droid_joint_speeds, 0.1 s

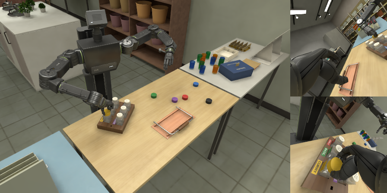R joints 98 40 -107 89 134 -72 -87, 474 -124 108, 0 0 -100, -56 83 0, 36, tips 13 14 104, 20 64 105, 4 63 105, -9 34 53, -18 33 48. L joints 70 113 -69 122 149 -36 -57, 401 358 252, 38 -33 -86, -66 55 -50, 49, tips 13 -8 105, 20 -70 105, 5 -70 105, -8 -34 55, -17 -32 50. Torso joints 657. Base. Camera 1409 -392 970, -68 40 -61, 49 87 2

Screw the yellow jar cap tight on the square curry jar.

[0.28, 0.34, -0.30, 0.58, -0.33, 0.98, 1.38, 0.74, -0.009, -0.046, 0.040, -0.001, 0.030, 0.020, -0.007, 0.017, 0.020, 0.000, 0.000, 0.000, 0.000, 0.000, 0.000, 0.00, 0.00, 0.03, -0.01, 0.00, -0.02, 0.02, 0.40, 0.000, 0.000, 0.000, 0.000, 0.000, 0.000, 0.000, 0.000, 0.000, 0.000, 0.000, 0.000, 0.000, 0.000, 0.000, -0.008, 0.000, 0.000, 0.00]
